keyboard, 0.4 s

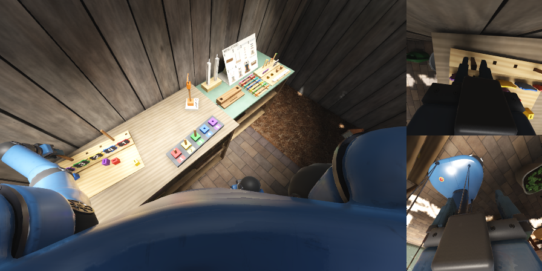R 186 793 82, 0 100 1, 99 0 14, 94. L -817 717 269, -19 94 29, 84 0 55, 28. Base. Camera 1648, 0 88 48, 100 0 0

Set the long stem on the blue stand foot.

L> f7 w1 x28
